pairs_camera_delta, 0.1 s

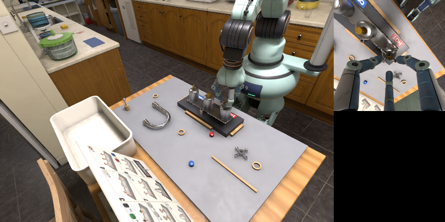R 233 -46 698, 12 70 71, 81 34 -48, 38, tips 0 -27 147, 23 13 147, -23 13 146. Base. Camera 1472, -12 -74 -66

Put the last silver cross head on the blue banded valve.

position x=+4 y=+15 z=-12 rotation rx=+0.1 ry=+0.4 rz=+1.0 thumb thumb_x=+0 thumb_y=+0 thumb_z=+0 index index_x=+0 index_y=+0 index_z=+0 middle middle_x=+1 middle_y=+0 middle_z=+1 | base forward=+0 left=+0 turn_left=+0.0
